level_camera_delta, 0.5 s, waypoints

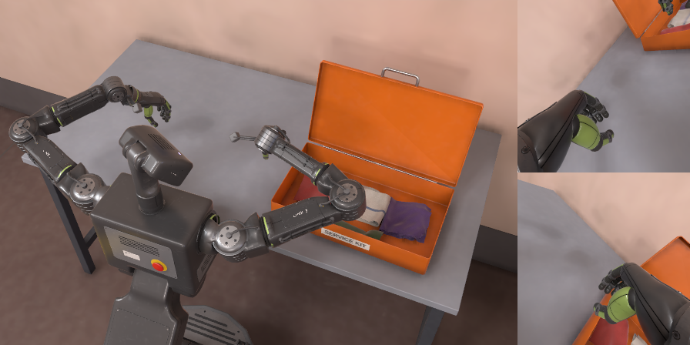R -4 1358 1327, -2 99 14, 13 -14 98, 26, tips 15 26 124, 21 68 126, 4 68 125, -13 68 121, -28 70 109. L -365 1371 1490, 10 100 1, -80 8 -60, 24, tips 15 -27 124, 21 -66 125, 4 -66 125, -12 -67 122, -28 -69 109. Base. Camera 1562, -2 74 67, 100 2 0

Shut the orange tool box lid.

R501501499500500500499t500499500i500501500m500500500r500499500l499500501 L501501499500500500501t500501500i500500500m500499500r500500500l500500500 B499522500
